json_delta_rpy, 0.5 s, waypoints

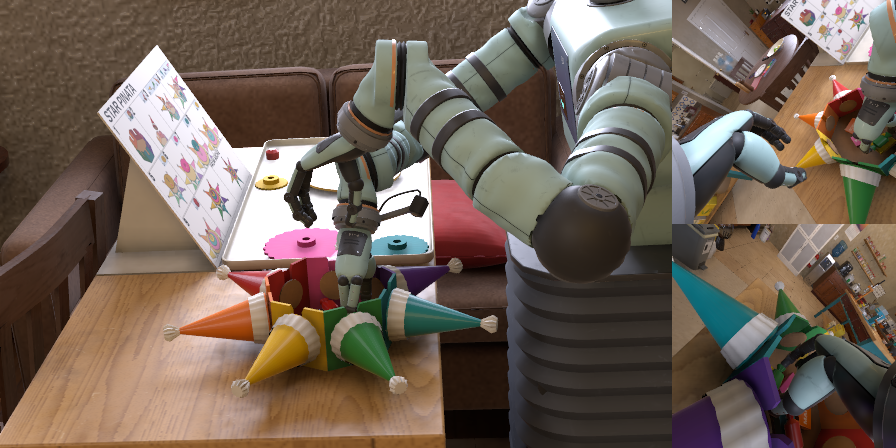R 395 172 33, 0 0 -100, 26 97 -1, 31, tips 12 10 104, 13 68 105, 5 38 53. L 413 281 223, 0 0 -100, -97 25 0, 36, tips 13 -15 105, 18 -64 105, 3 -64 105. Base. Camera 296 1504 716, 8 -92 -38, -100 -6 -7

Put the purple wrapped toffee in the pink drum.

{"right": {"position": {"x": 4.2, "y": -12.2, "z": 87.5}, "grip": 0.49, "thumb": {"thumb_x": 0.0, "thumb_y": -5.6, "thumb_z": 0.0}, "index": {"index_x": 0.0, "index_y": 5.8, "index_z": 0.0}, "middle": {"middle_x": 0.0, "middle_y": -1.1, "middle_z": 8.0}}, "left": {"position": {"x": 0.1, "y": -0.1, "z": 0.0}, "thumb": {"thumb_x": -0.2, "thumb_y": 0.6, "thumb_z": 0.0}, "middle": {"middle_x": 0.3, "middle_y": 0.4, "middle_z": 0.0}}, "base": {"forward": 0.1, "left": -0.2, "turn_left": 0.0}}
